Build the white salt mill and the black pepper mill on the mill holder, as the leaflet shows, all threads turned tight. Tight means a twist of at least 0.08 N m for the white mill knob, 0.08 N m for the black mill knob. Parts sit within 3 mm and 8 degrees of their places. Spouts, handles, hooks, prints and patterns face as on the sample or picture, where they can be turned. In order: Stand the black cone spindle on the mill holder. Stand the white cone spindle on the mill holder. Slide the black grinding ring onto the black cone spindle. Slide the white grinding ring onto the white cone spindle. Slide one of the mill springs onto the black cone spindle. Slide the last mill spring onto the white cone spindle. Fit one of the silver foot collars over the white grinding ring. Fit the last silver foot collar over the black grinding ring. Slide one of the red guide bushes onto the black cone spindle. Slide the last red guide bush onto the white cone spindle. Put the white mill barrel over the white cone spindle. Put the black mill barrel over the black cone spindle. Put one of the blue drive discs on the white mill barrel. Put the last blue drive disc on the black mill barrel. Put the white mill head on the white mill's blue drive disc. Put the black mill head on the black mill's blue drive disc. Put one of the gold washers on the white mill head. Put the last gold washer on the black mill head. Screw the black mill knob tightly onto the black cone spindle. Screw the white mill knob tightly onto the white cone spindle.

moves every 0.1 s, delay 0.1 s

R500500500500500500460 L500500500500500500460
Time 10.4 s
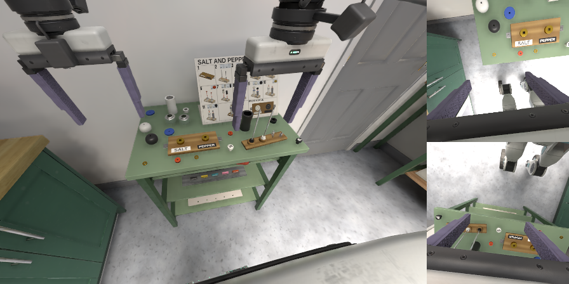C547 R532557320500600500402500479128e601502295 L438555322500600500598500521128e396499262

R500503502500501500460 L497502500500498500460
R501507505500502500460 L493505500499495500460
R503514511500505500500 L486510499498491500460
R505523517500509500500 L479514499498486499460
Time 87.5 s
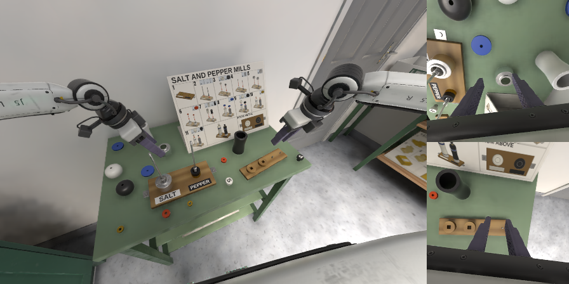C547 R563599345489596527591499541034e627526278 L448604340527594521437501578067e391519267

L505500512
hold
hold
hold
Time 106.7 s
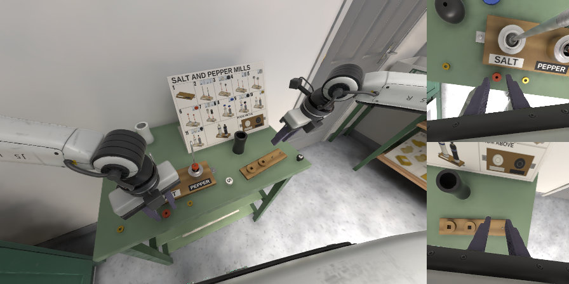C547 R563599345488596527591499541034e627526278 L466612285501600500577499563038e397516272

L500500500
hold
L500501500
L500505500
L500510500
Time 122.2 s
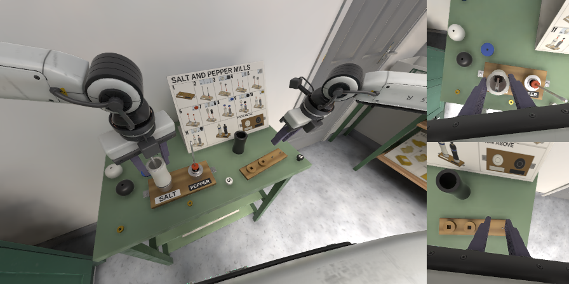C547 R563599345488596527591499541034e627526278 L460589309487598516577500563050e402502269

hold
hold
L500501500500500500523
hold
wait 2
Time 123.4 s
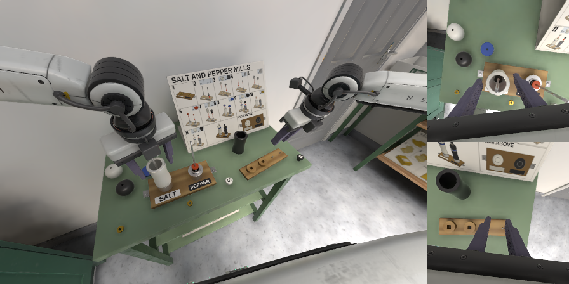C547 R563599345488596527591499541034e627526278 L460589309487598516577500563073e402502269

R481491502495500498500 L481504517
R472488503493500497531 L471507523
R464487504492500496500 L462509525
R458486506491500495500e455476537 L456510525e481511489
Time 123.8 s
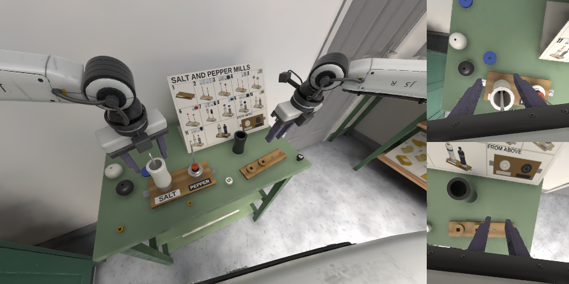C547 R555595346491598520591500541034e620520286 L452591316487598516577500563073e398505268

R457490506490500496500e451480534 L455512522e482510489
R459495505491500497500 L457512519
R467500505493500497500 L464510516
R475502504495500497500 L471508513
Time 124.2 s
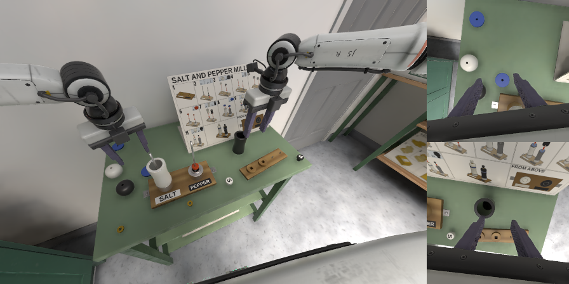C547 R537591348497600506591500541065e599513301 L432596326487598516577500563073e390511263

R483502503497500499500 L481505510
R490502502499500500500 L489503506
R496502501 L496501502
hold
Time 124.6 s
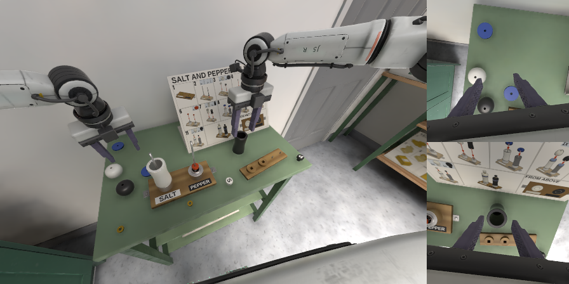C547 R528592350500600500591500541065e589513306 L423599330487598516577500563073e387514261

R500500500 L500500500
hold
hold
R500504500
R500509501
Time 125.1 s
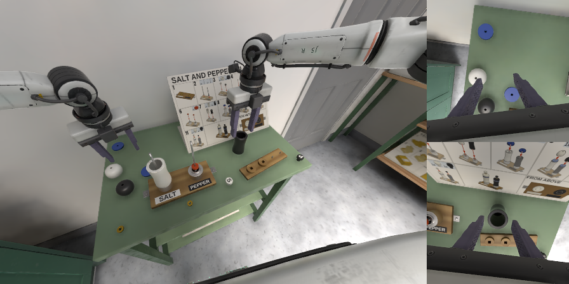C547 R528592350500600500591500541065e588513307 L423599330487598516577500563073e387514261

R500516501
R499519501
R499516500
R500509500
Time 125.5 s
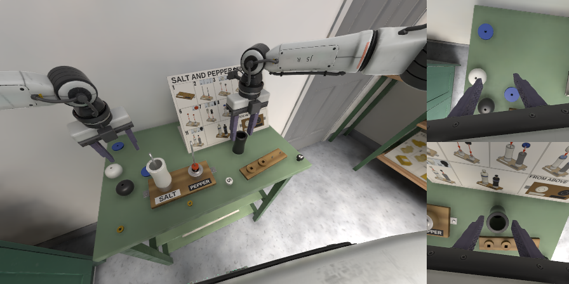C547 R528598350500600500591500541065e588516308 L423599330487598516577500563073e387514261

R500504500
hold
hold
R500500500500500500477
hold
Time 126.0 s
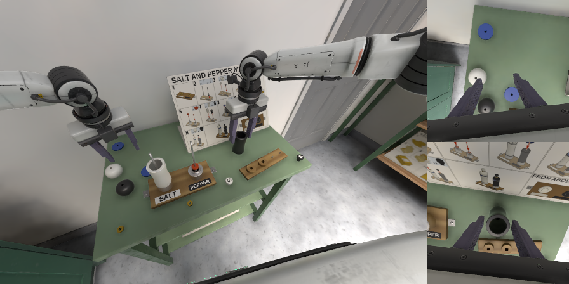C547 R528601350500600500591500541065e588517308 L423599330487598516577500563073e387514261

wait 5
R500500500500500500492
hold
hold
R500494500
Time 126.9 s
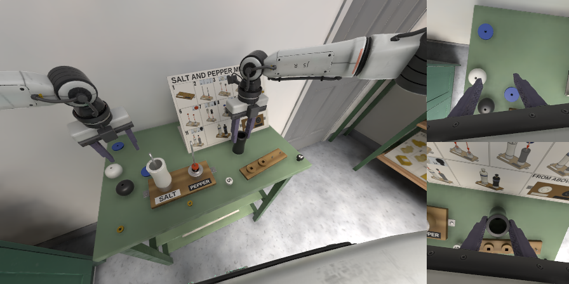C547 R528601350500600500591500541050e588517308 L423599330487598516577500563073e387514261

R499486499
R495475497
R490465494
R483458489e490478496
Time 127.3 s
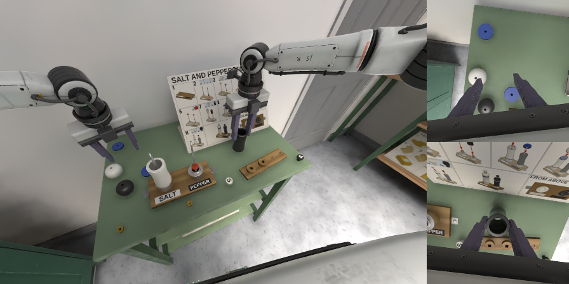C547 R527596350500600500591500541050e588514307 L423599330487598516577500563073e387514261

R478455485e486475495
R475455483
R473457482
R471459480
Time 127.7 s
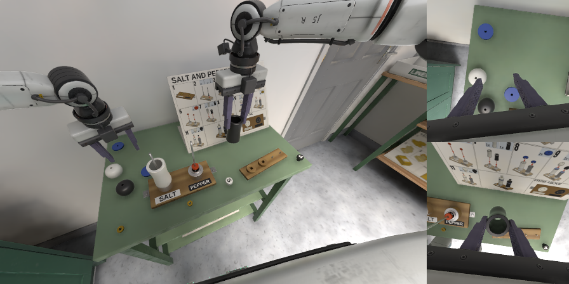C547 R518575344500600501591500541050e582505305 L423599330487598516577500563073e387514261

R470461478
R468463477
R467465476
R466470475
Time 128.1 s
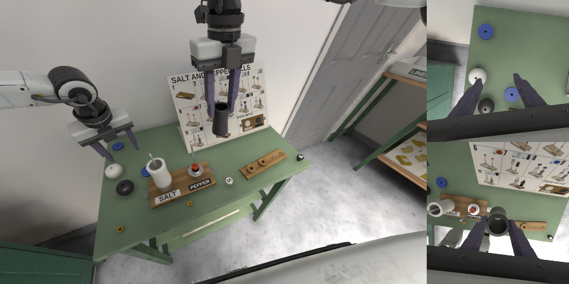C547 R504558334500600500591499541050e572496303 L423599330487598516577500563073e387514261

R467476474
R471486476e476488492
R476495480
R484501486
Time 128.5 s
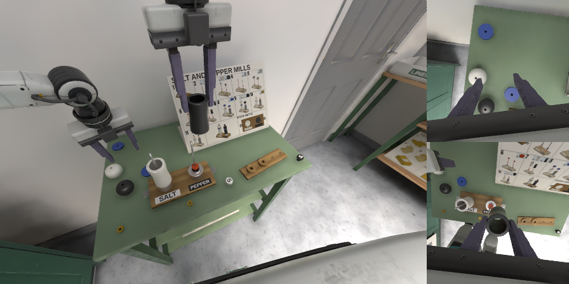C547 R490547323501600500591499541050e561490300 L423599330487598516577500563073e387514261

R491502491
R496501496
hold
hold
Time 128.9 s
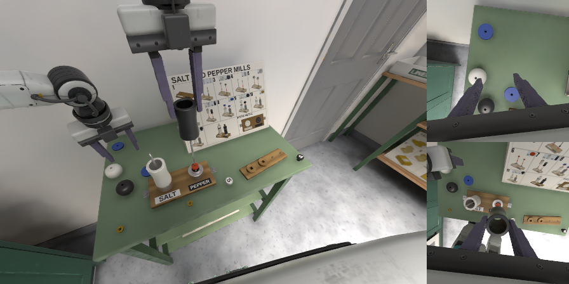C547 R485547318500600500591500541050e557489299 L423599330487598516577500563073e387514261

hold
R500506500
R500513500
R501524500
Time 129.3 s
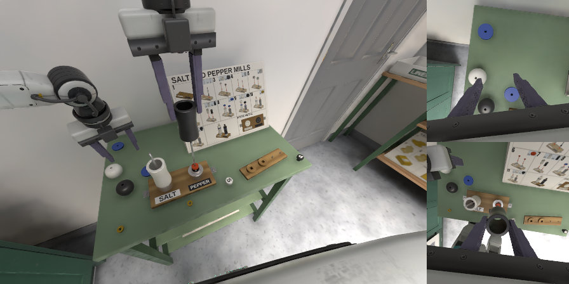C547 R485548318500600500591500541050e557489299 L423599330487598516577500563073e387514261

R501534500
R501541500
R500543500
R500543500
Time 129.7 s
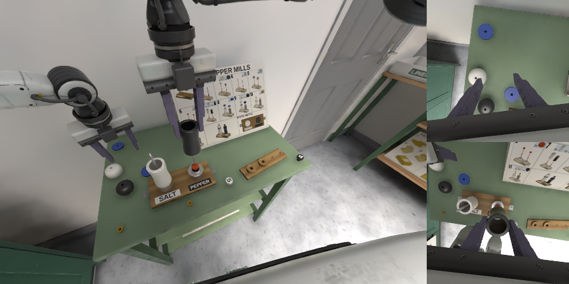C547 R485565318500600500591500541050e559494302 L423599330487598516577500563073e387514261

R500542500e498513508
R500536500e498511506
R500529500e498511506
R500520500e498508504
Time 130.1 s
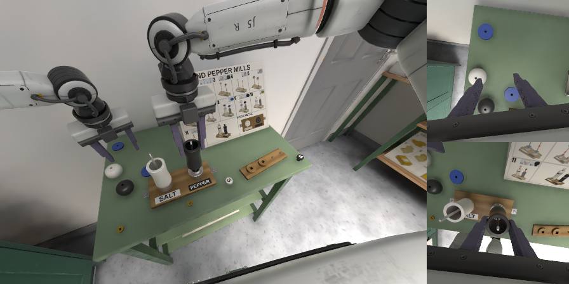C547 R485582318500600500591500541050e558500306 L423599330487598516577500563073e387514261

R500513500
hold
hold
hold
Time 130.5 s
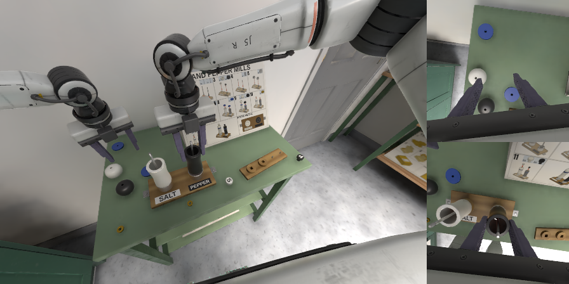C547 R485587319500600500591500541050e558503308 L423599330487598516577500563073e387514261

hold
R500500500
R501502499
R501504499
R501505499
R500505500
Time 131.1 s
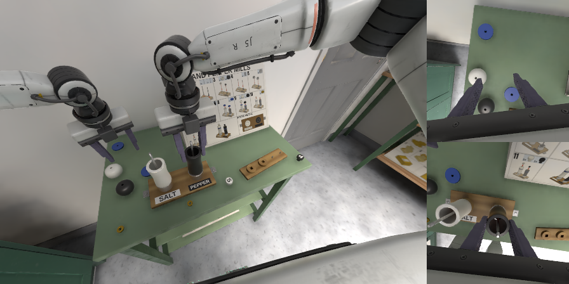C547 R486588318500600500591500541050e558503308 L423599330487598516577500563073e387514261

R500505500
R500504500
R500502500
hold
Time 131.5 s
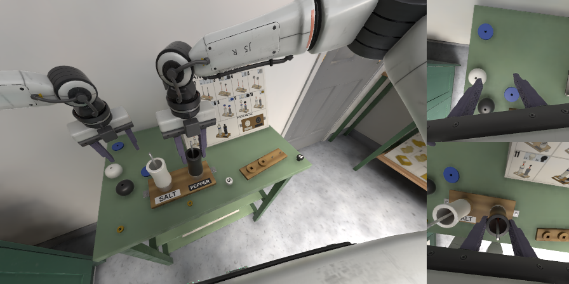C547 R486590318500600500591500541050e558504308 L423599330487598516577500563073e387514261

hold
R500502500500500500523
hold
hold
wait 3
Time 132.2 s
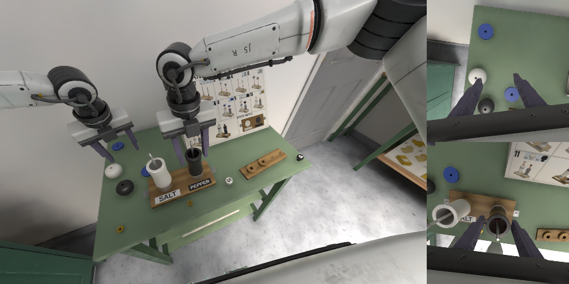C547 R486590318500600500591500541073e558504308 L423599330487598516577500563073e387514261

hold
hold
R497500505500498500500 L496501504
R494500512500496500500 L491502508
R492502522500493500500 L484505516
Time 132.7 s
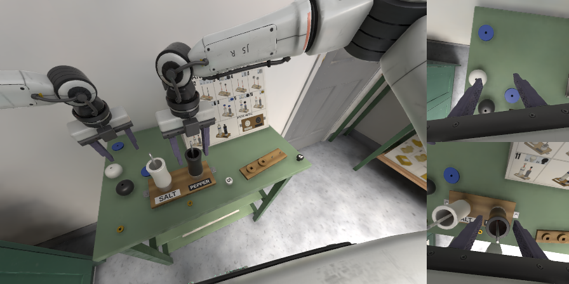C547 R485590320500600500590500543073e557504308 L421599331487598516577500563073e387514262

R492503531501490500500 L477507523499500499489
R500504535501487500500 L471509529
R510504535500484501500 L467510533499500500500
R523505531500483501500 L467512532
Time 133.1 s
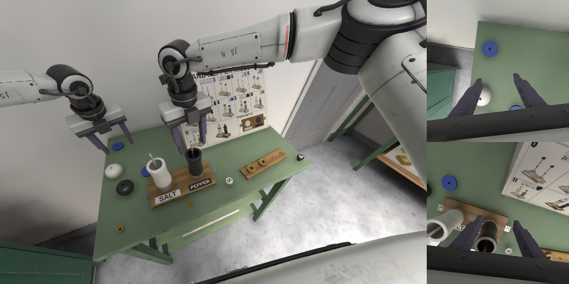C547 R484592333500600500582500558073e554509310 L411602342488598515577500563073e388518264

R532506526501482500500 L469515529500500500500
R539506520501482500500 L474516523
R543506517500482500500 L481515517
R545506514500482500500e534503498 L489511511500500500500
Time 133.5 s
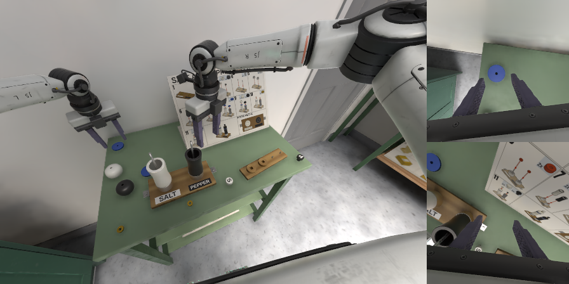C547 R499594344499600501563500578073e564514312 L398609353489599513577500563062e393526271

R546507511500482499500 L494507507
R546506510500482499500 L496503503
R544506509500483499500
R538506507500485500500
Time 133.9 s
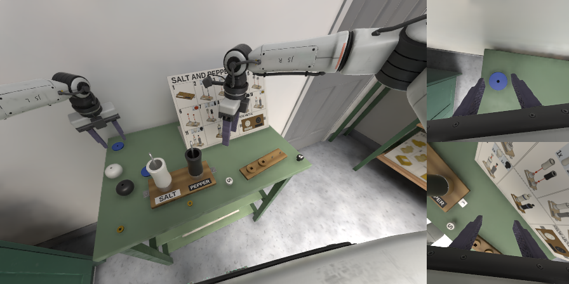C547 R519597349500600501539500592073e580516310 L395612356489599513577500563062e396530274

R530505505499488500500 L500500500
R520503503499492499500
R512502503500495499500
R506501501
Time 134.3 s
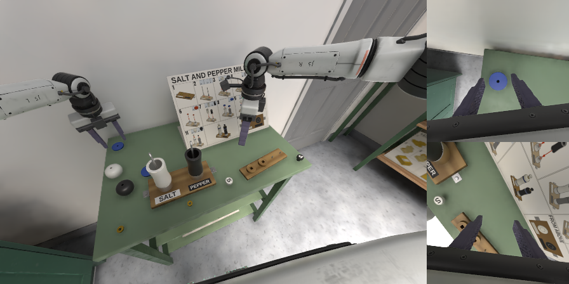C547 R530599351500600500525500597073e590519308 L395612356489599513577500563062e396530274

hold
hold
hold
L500506500
L500511500
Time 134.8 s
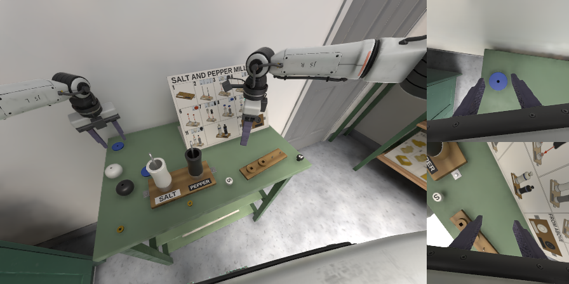C547 R532599351500600500523500597073e591519307 L395612356489598513577500563062e396530274

L500512500
L499509500
L500506500
hold
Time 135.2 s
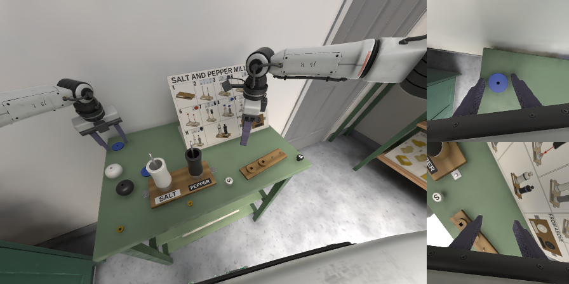C547 R532599351500600500523500597073e591519307 L395616356489599513577500563062e396532274

hold
L500500500500500500473
hold
hold
hold
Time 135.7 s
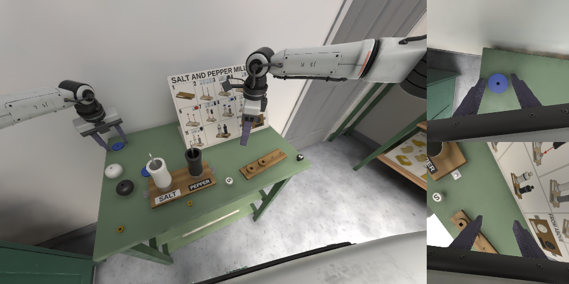C547 R532599351500600500523500597073e591519307 L395617356489598513577500563062e396533274

hold
hold
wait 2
L501494499
L503488498
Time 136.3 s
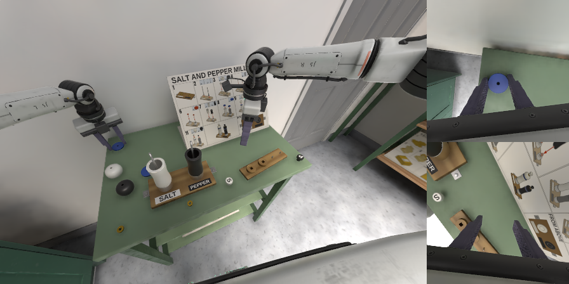C547 R532599351500600500523500597073e591519307 L395617356489599513577500563045e396533274

L511481492e494482492
L520477485
L528473480500500500500
L534471476
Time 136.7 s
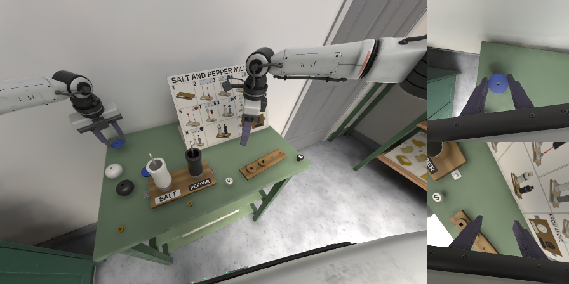C547 R532599351500600500523500597073e591519307 L402608351489598514577500563045e393526271

L536471474
L536472474
L536472474
L537472474
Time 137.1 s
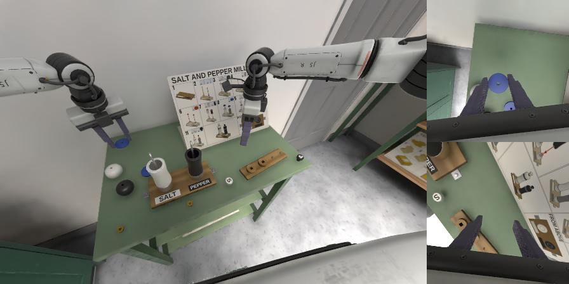C547 R532599351500600500523500597073e591519307 L418595340488598514577500563045e390516266

L538473474e506479495
L538473474e508479496
L537473474e508481497
L537474475e510481499
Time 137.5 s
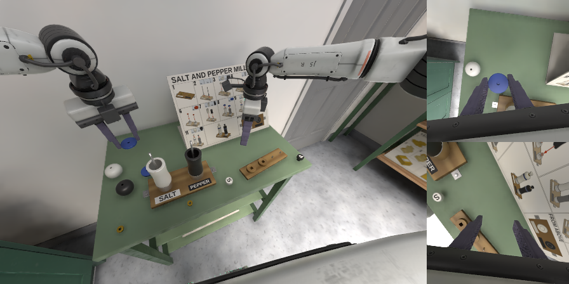C547 R532599351500600500523500597073e591519307 L432584330488598514577500563045e392507263

L536475476
L534476477
L528480481
L521485485
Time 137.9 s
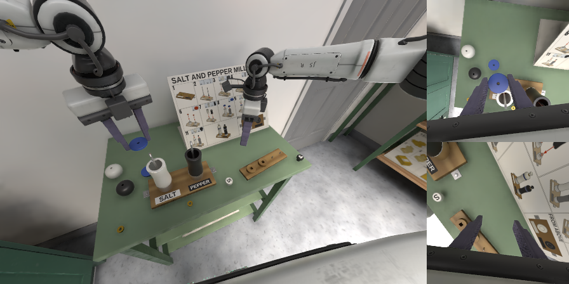C547 R532599351500600500523500597073e591519307 L449572318488598514577500563045e397499263

L515491490
L509494494
L504497497
hold
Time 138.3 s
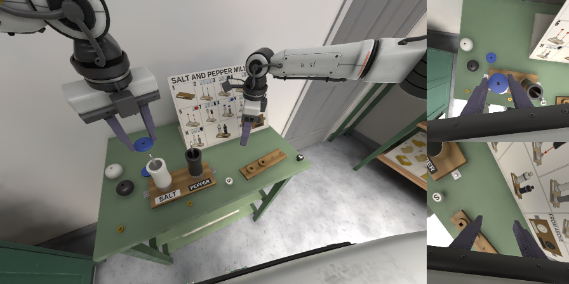C547 R532599351500600500523500597073e591519307 L455568314489598514577500563045e400496263

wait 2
L501500500
L502501498
L503501496
L503501496
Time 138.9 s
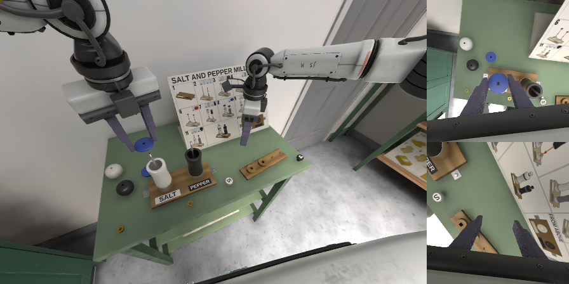C547 R532599351500600500523500597073e591519307 L456568314489598513577500563045e401496263

L503501496
L504501496
L504501496
L503501495
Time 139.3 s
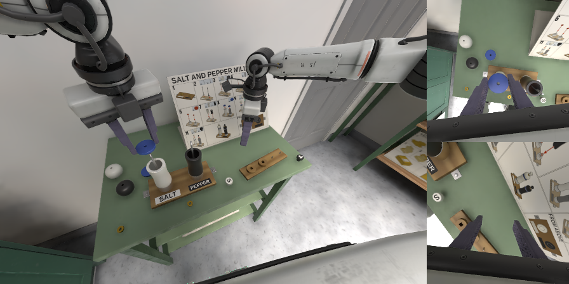C547 R532599351500600500523500597073e591519307 L457569312489598514577500563045e401495263

L503501495
L503501496
L503502497
L502504498
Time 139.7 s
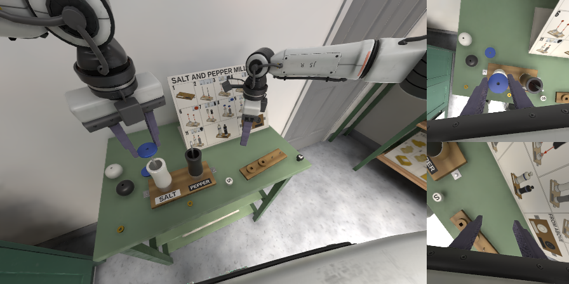C547 R532599351500600500523500597073e591519307 L458569310489598514577500563045e401495263

L501505499e501499499
L500505500
L500503500
hold
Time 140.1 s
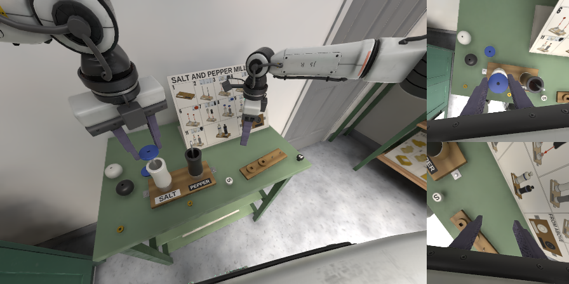C547 R532599351500600500523500597073e591519307 L459571309489598514577500563045e402495263

L500501500
hold
L500500500
L500503500
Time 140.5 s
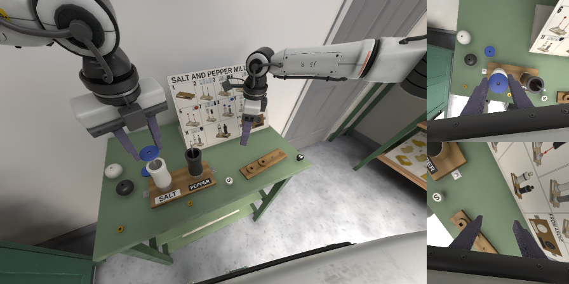C547 R532599351500600500523500597073e591519307 L459571309489598514577500563045e402495263

L500509500
L500517500
L500525500
L500524500
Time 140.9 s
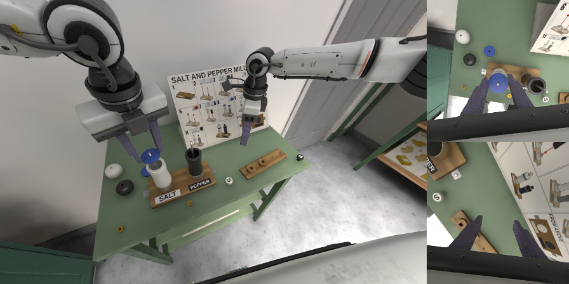C547 R532599351500600500523500597073e591519307 L459575309489598513577500563045e402496264

L500517500
L500509500
L500504500
L500501500
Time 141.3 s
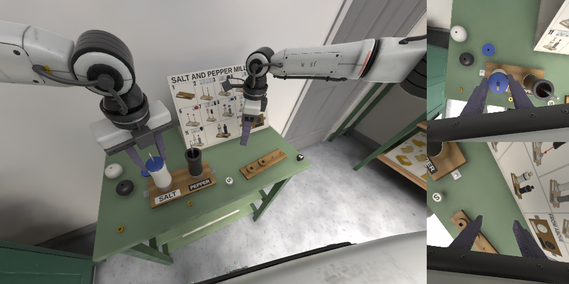C547 R532599351500600500523500597073e591519307 L459583309489598513577500563045e401500267

hold
hold
L500500500500500500525
hold
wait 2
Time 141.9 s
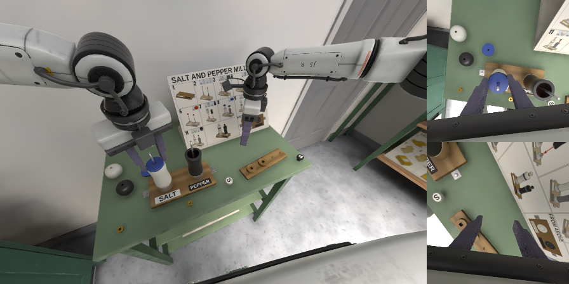C547 R532599351500600500523500597073e591519307 L459584309489598513577500563045e401500267

hold
hold
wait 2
L498503503500501499500
L495507508499502499500
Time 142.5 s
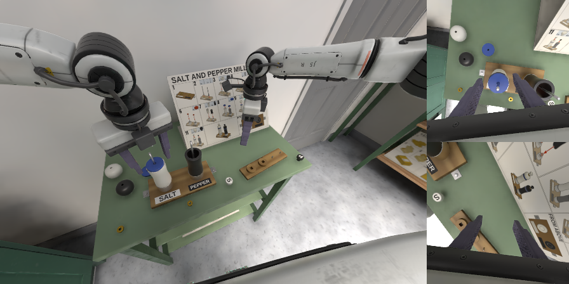C547 R532599351500600500523500597073e591519307 L459584309489598514578500563070e401500267

L490514514498504499500e496509503
L486522518497506498492
L481529520496507497500
L477534520495509496500
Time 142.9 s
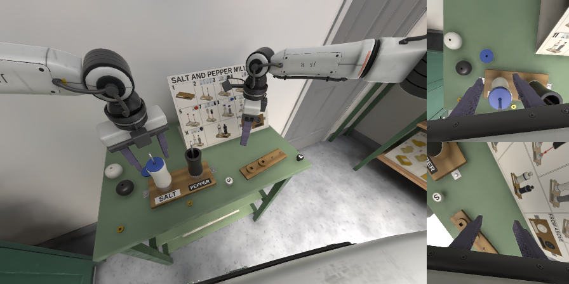C547 R532599351500600500523500597073e591519307 L454592316493599510582500557070e399505268

L475535516495509496500
L476534512496509497500
L479528508497508498500
L483522505497506499500
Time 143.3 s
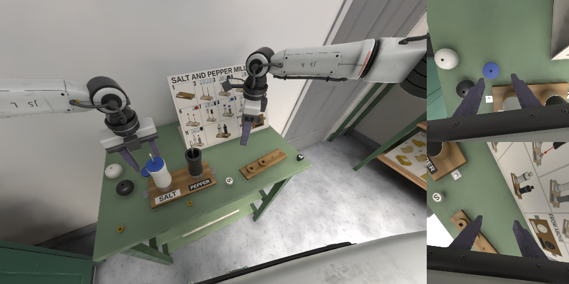C547 R532599351500600500523500597073e591519307 L445605322499600504588500547062e394517269

L489514502498503500500
L494508501499502500500
L497503501
hold
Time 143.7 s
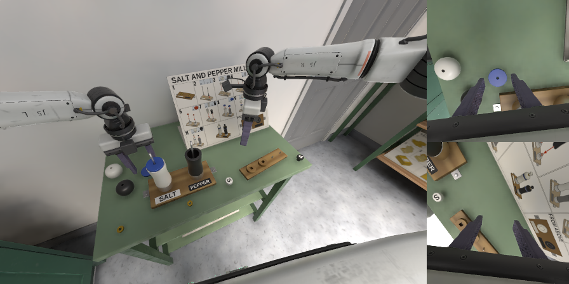C547 R532599351500600500523500597073e591519307 L439612323500600500591500541062e392522269

hold
L501506500e502498501
L501511500
L500511500
